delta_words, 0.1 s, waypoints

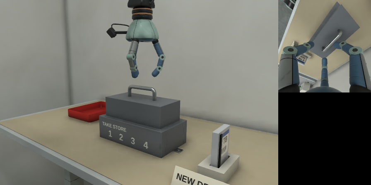R 9 66 691, 0 100 -2, 50 1 86, 59, tips 0 -41 147, 31 18 147, -31 18 147. Camera 290, 0 18 98, 100 0 0

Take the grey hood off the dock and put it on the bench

R right 2 down 1 away 26 tipaway 1 cw 8 tipright 1 close 11t500506500i498500500m502500500
